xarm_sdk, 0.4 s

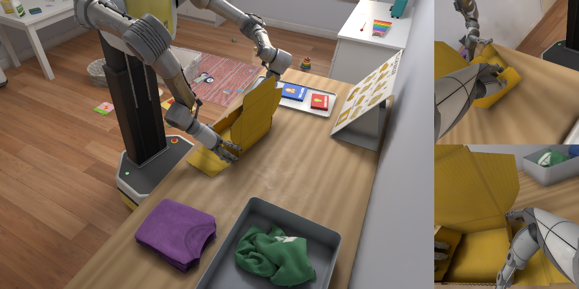R 556 -53 812, 1 75 -66, 95 -22 -23, 104, tips 6 -40 114, 42 129 126, 6 148 124, -12 144 108. L 531 221 808, 2 6 -100, 11 99 6, 32, tips 26 -87 117, 33 -131 124, 6 -140 131, -21 -132 125. Base. Camera 1130 -756 1633, -48 55 -68, 75 66 0
right.set_servo_cartesian([555.8, -52.6, 812.2, -160.4, -45.7, 62.8])
right.set_gripper_position(850)
right.move_thumb(5.7, -39.6, 114.3)
right.move_index(42.4, 128.8, 126.0)
right.move_middle(5.6, 148.3, 124.1)
right.move_ring(-11.8, 143.7, 108.2)
left.set_servo_cartesian([531.2, 220.7, 808.4, 176.4, 0.7, 173.4])
left.set_gripper_position(264)
left.move_thumb(26.1, -87.1, 117.0)
left.move_index(33.1, -131.1, 123.5)
left.move_middle(5.7, -140.0, 131.1)
left.move_ring(-21.4, -131.9, 124.8)
base.move(0.0, 0.0, 0.0)

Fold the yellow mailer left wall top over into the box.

right.set_servo_cartesian([555.5, -54.0, 807.4, -162.7, -46.6, 65.1])
right.move_thumb(5.7, -35.8, 117.1)
right.move_index(42.3, 125.3, 128.6)
left.set_servo_cartesian([531.6, 222.0, 811.5, 165.4, 0.1, 173.3])
left.set_gripper_position(226)
left.move_thumb(27.1, -90.1, 114.0)
left.move_index(33.1, -128.1, 125.5)
left.move_middle(5.8, -139.9, 131.2)
left.move_ring(-21.9, -132.6, 124.2)
base.move(0.1, 0.0, 0.0)
